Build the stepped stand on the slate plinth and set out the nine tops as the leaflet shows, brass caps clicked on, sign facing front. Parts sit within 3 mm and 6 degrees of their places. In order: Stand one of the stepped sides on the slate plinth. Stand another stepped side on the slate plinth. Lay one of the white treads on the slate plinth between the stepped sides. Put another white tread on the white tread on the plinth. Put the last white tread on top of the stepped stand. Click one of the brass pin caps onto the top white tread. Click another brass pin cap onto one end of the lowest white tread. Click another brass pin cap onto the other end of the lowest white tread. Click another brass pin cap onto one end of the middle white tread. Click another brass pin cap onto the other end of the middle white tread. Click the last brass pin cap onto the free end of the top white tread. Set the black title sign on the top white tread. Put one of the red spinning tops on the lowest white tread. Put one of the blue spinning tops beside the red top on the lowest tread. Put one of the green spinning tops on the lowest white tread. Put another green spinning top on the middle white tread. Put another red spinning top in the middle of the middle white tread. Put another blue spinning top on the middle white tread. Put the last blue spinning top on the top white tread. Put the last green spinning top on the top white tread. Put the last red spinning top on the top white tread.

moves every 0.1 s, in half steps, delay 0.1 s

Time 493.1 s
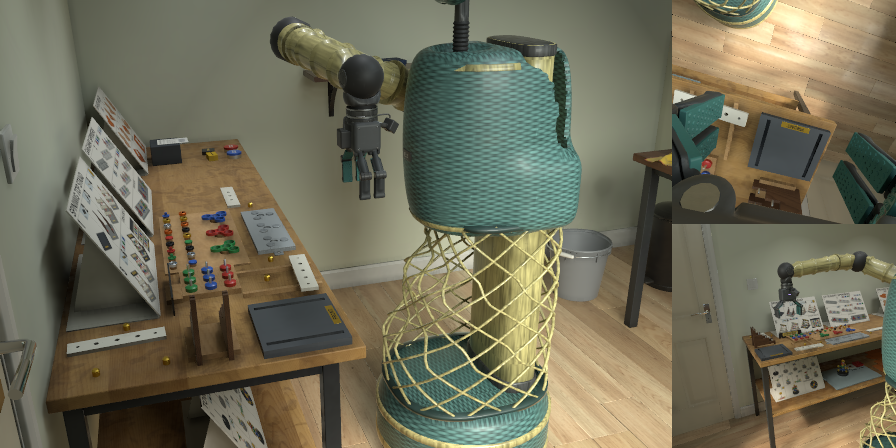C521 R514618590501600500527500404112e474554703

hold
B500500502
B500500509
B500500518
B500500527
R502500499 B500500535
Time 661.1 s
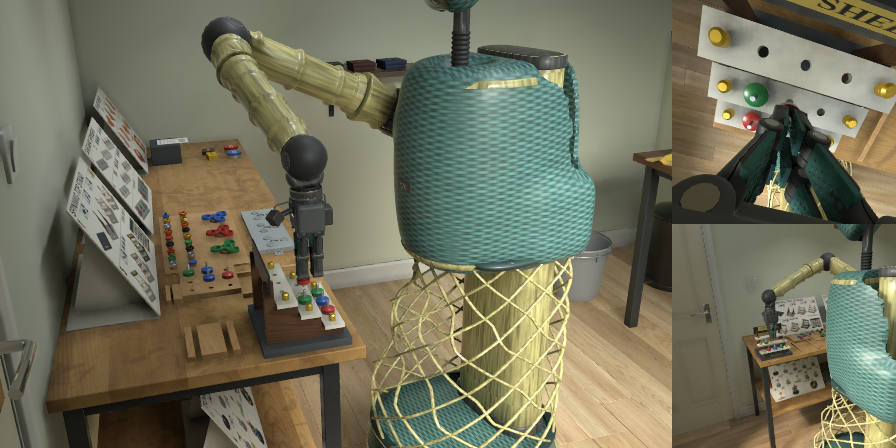C521 R486651567500600500473500596005e437550668

hold
hold
hold
R494506498
R488512497
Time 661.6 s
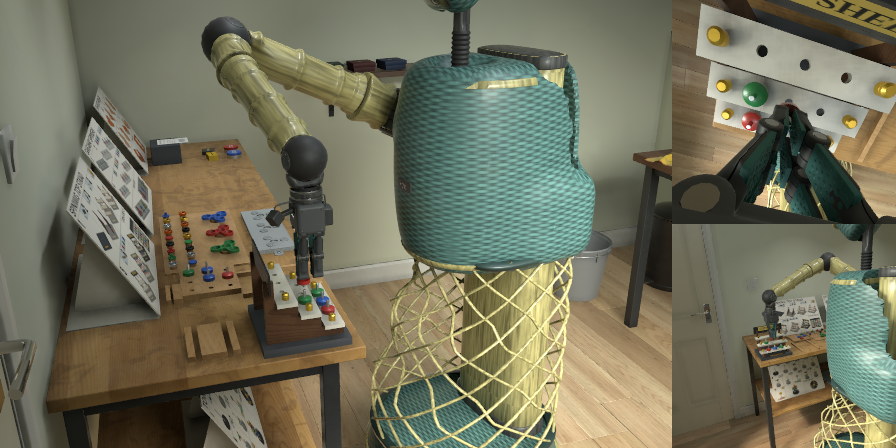C521 R486652567500600500473500596005e437550668

R490516497
R496516499
R500518500
R502518501
hold
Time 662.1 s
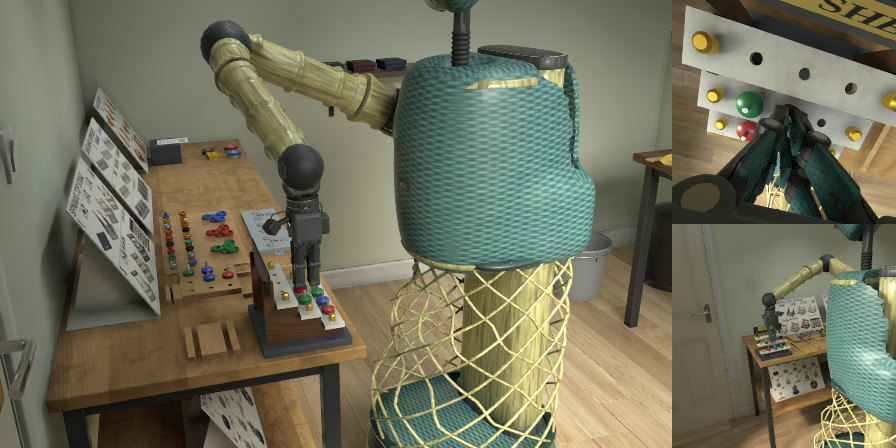C521 R484657567500600500473500596005e436552667

R500502500
hold
hold
R500500500500500500513
hold
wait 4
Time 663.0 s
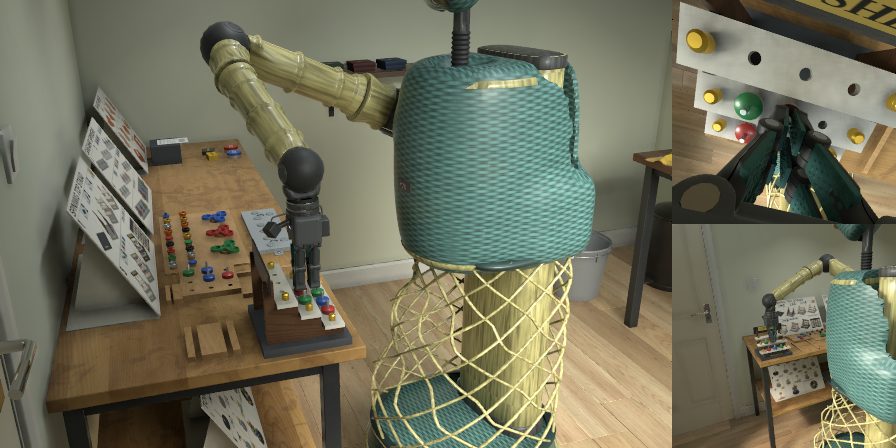C521 R484657567500600500473500596015e436553667

hold
hold
R501492498e497504503
R501478498
R498458506
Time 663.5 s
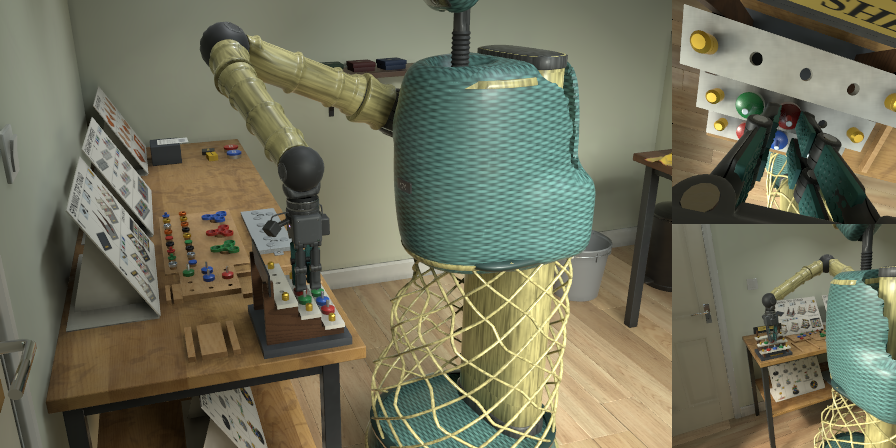C521 R484655567500600500473500596019e436552667

R494438515
R480440534500500500503e494474552
R464466561e481488576
R453494580e475498591
R448512589e473506596
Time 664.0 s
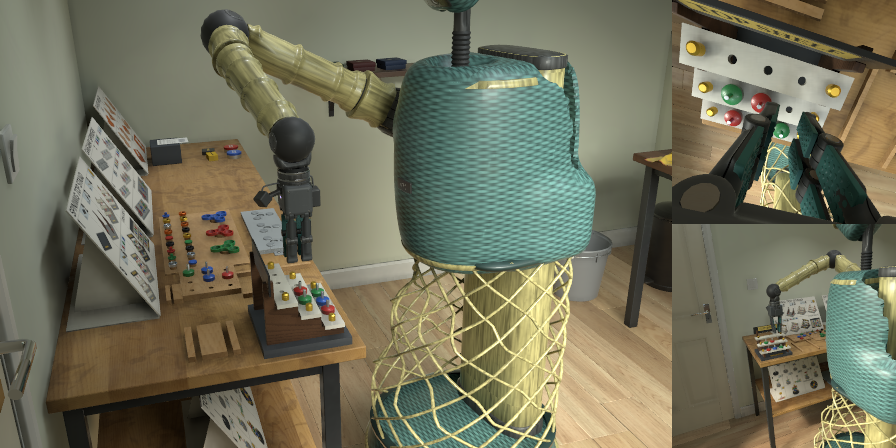C521 R477644579500600500473500596022e433547684

R444520588e475514597
R436522588e478516600
R427522583e481522598
R421522574e483526591
R413524565e487528584
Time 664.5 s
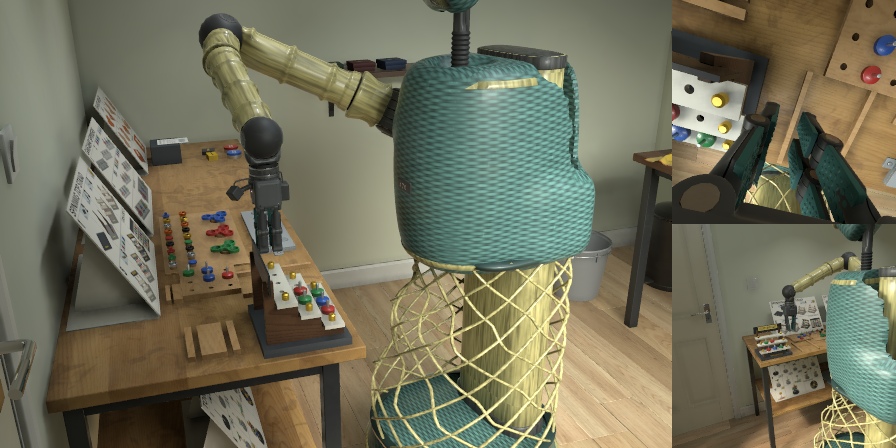C521 R458650602501600500473501596022e427552712

R408524555e490528574
R405522550e492530564
R402522547e495526561
R412532540e495528546
R434546529e491536526
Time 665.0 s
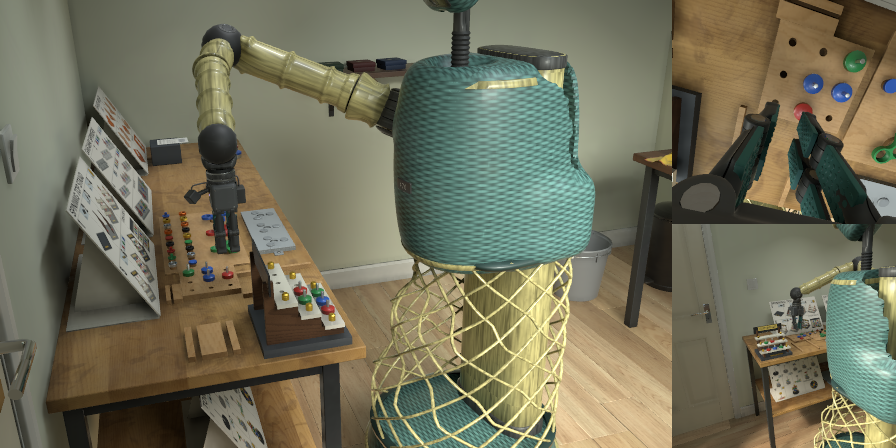C521 R433657616501600500473501596022e425561730

R460550518
R481544507
R498528499
hold
R502502499499500502500
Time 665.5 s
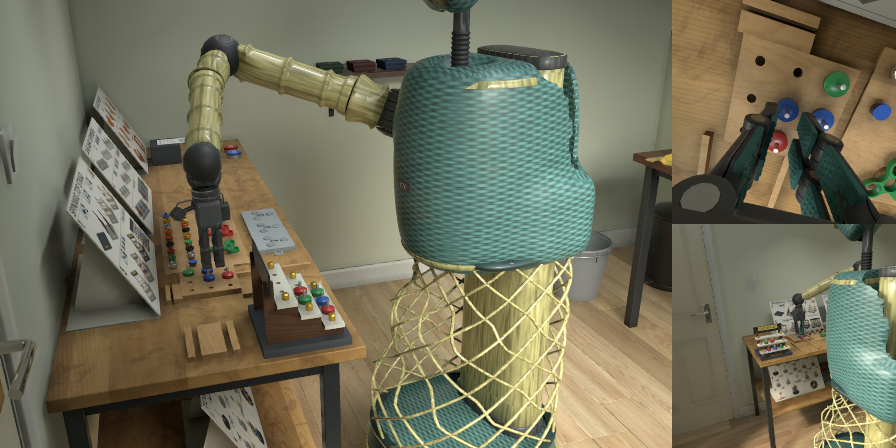C521 R427667618501600500473500596022e423566730

hold
hold
R500510500
R500522500
R500528500
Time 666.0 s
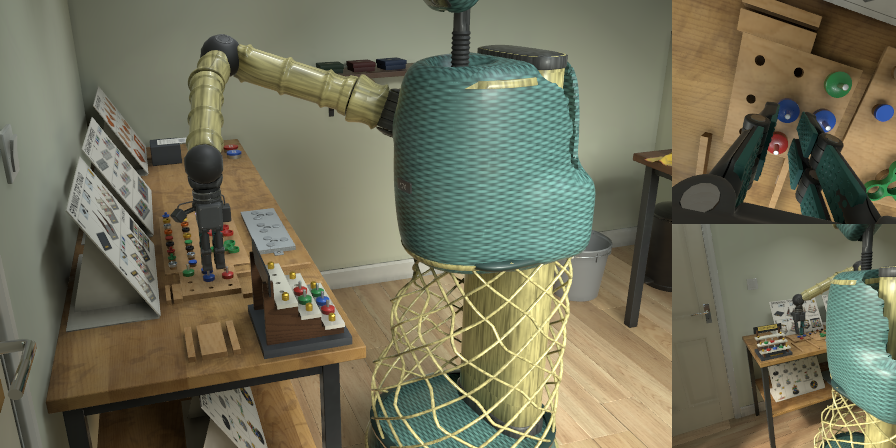C521 R427669618500600500473500596022e423567730

R501526498e493520494
R502514499e496512499
R500504500
hold
R500500500500500500478
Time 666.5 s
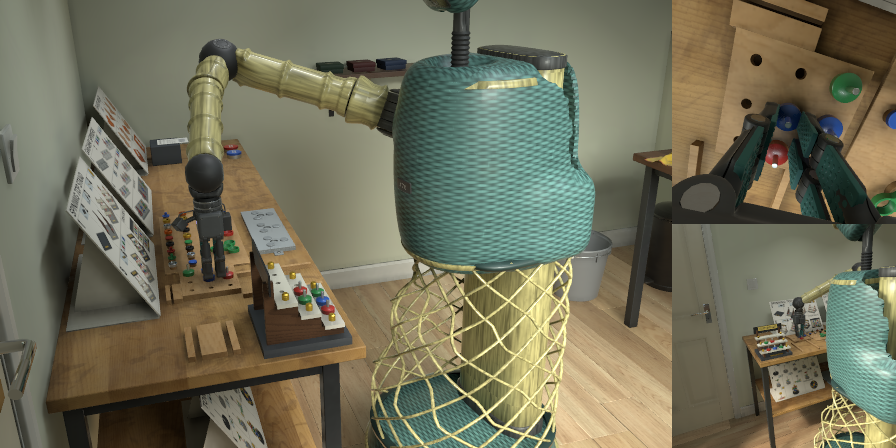C521 R427673618500600500473500596022e422569729

hold
hold
hold
R502498499
R502486499
R502472499
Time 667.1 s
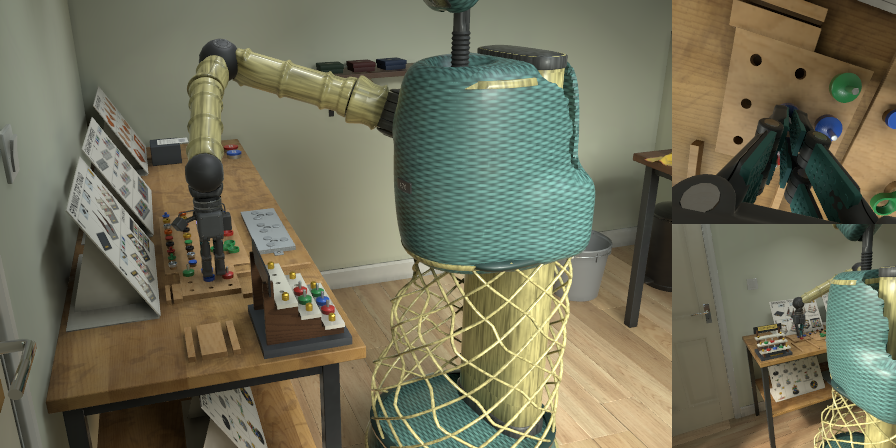C521 R428673618500600500473500596005e422568729

R512454495
R529444492e508474500
R557450483e508474488
R580462474e507472469
R592470469e507470458
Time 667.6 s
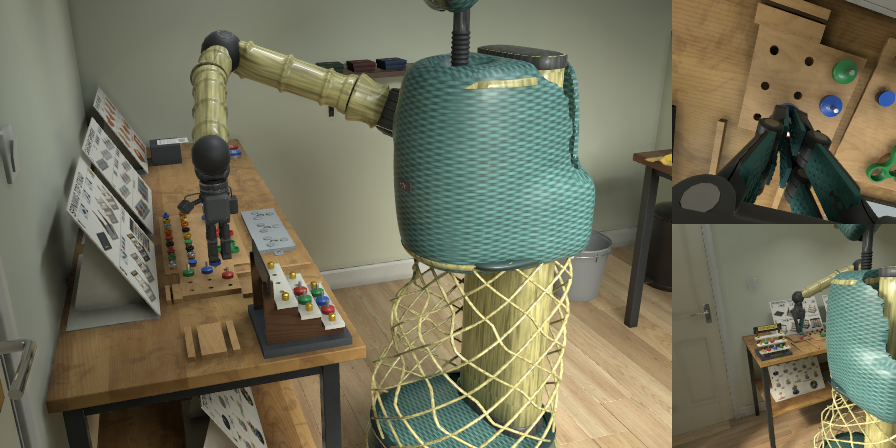C521 R437660616500600500473500596005e425561727

R595470466e508468450
R592470459e508468442
R586470451e511470432
R583470442e513472423
R575470434e515474417
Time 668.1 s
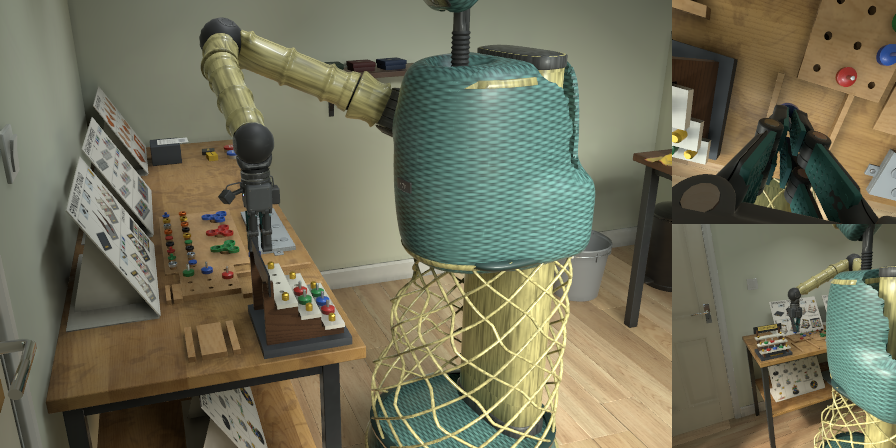C521 R461652605499600500473500596005e428552710

R567470425e516478411
R562474420e519482410
R556476420e520486412
R550482425e521490419
R539504442e514500433
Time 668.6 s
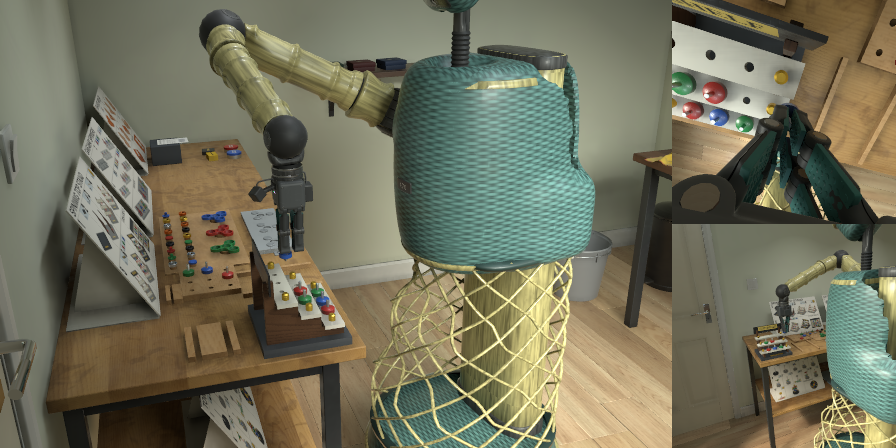C521 R478645584500600500473499596005e433546685

R525526463e507512452
R512534480e500516471
R504530493e498514485
R500516500
hold
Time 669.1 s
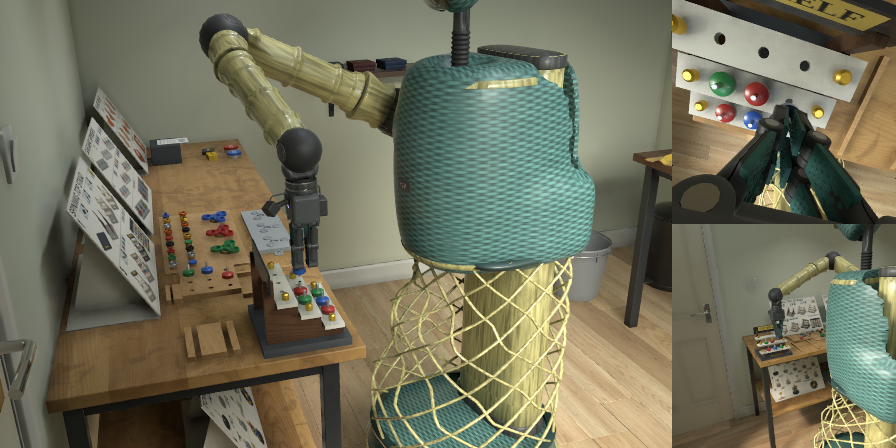C521 R483651577500600500473500596005e434549677

hold
hold
R494508498
R490514499
R492516498
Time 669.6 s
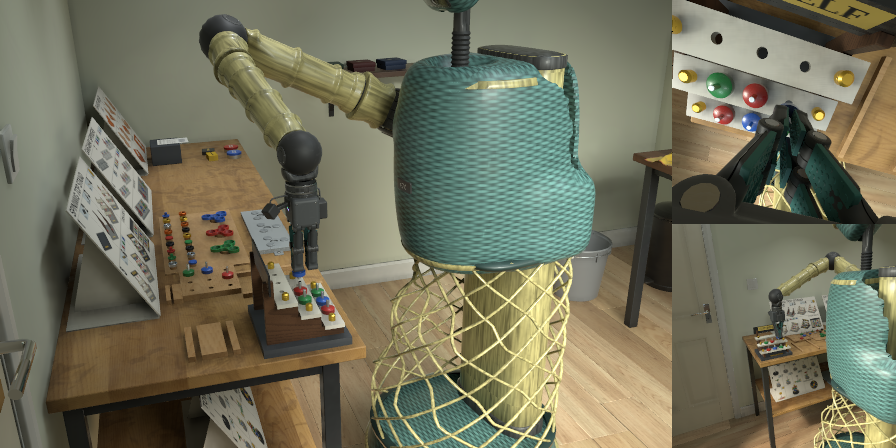C521 R482652577500600500473500596005e434550677

R496516499
R500518500
R500518500
R500512500
hold
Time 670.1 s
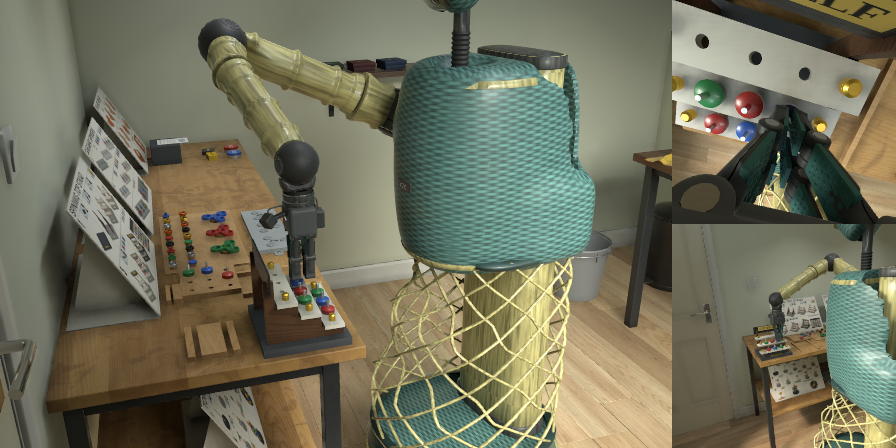C521 R482657576500600500473500596005e433552676

hold
R500500500500500500513
hold
hold
hold
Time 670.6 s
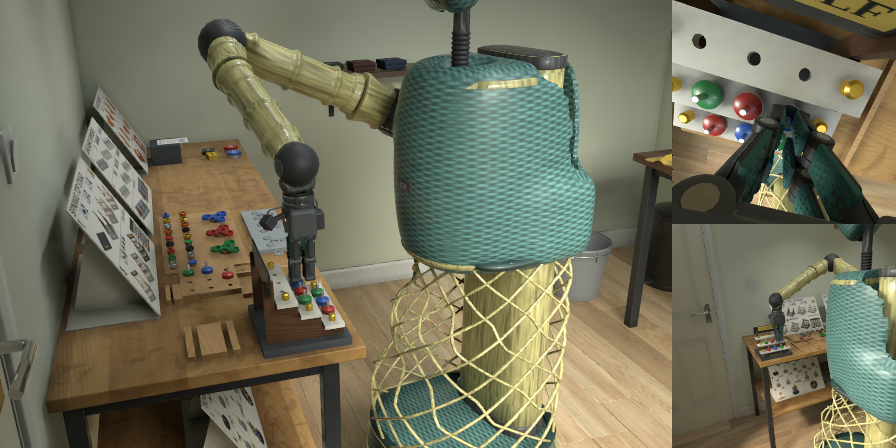C521 R481657577500600500473500596019e433552676

R502492499e498502501
R502478499e500496506
R496466507e501486519
R488458522e498480537
R476466543500500500503e492484558
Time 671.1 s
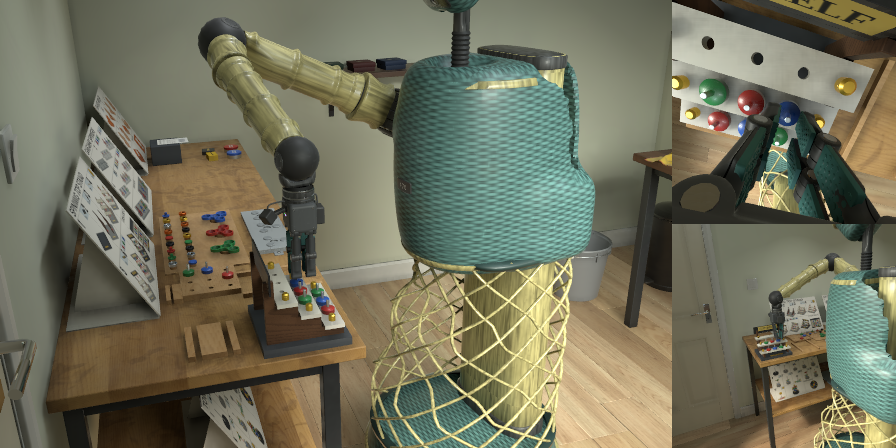C521 R481652578500600500473500596019e433549680

R462490568e484496579
R452506584e480506594
R448510589e480510600
R442514588e484514601
R435514586e488518603
